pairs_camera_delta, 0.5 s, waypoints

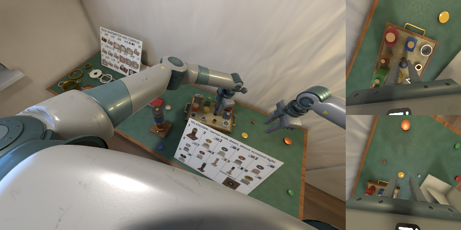R 505 65 692, 0 49 87, -19 86 -48, 41. L 298 -32 859, 1 49 87, 18 86 -49, 27. Base. Camera 813, 0 -50 -87

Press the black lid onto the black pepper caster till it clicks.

R: position x=+1 y=+0 z=+1 rotation rx=-0.1 ry=-0.2 rz=-0.4 | L: position x=-1 y=-4 z=-8 rotation rx=-0.2 ry=-0.2 rz=+0.1 grip=-10 | base forward=+1 left=+0 turn_left=+0.0
